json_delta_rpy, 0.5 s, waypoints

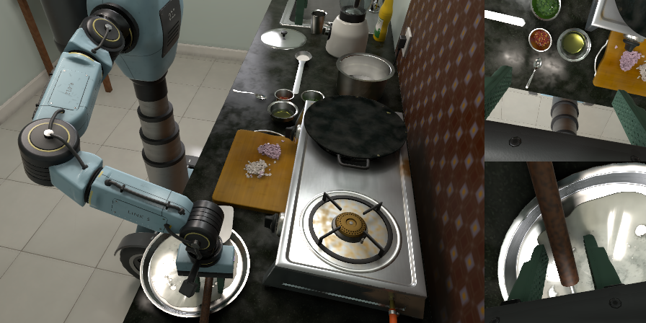R 372 -584 22, 1 -5 -100, -99 -17 0, 40. L 457 104 358, 0 0 -100, 0 -100 0, 110. Camera 529 -942 774, -16 70 -70, 97 23 0

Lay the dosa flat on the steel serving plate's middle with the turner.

{"right": {"position": {"x": 0.3, "y": 2.5, "z": 53.1}}, "left": {"position": {"x": -0.1, "y": 0.2, "z": 0.0}}}
